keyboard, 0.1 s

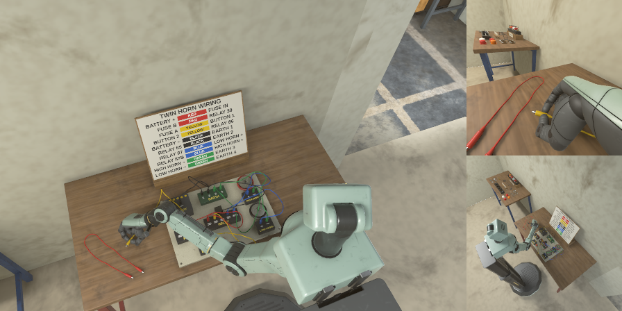R -395 1548 594, -23 88 -41, -87 0 50, 0, tips 23 42 128, 25 65 131, 8 53 79, -14 50 70. Base. Camera 1574, 2 83 56, 100 -3 0

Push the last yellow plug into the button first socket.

> r3
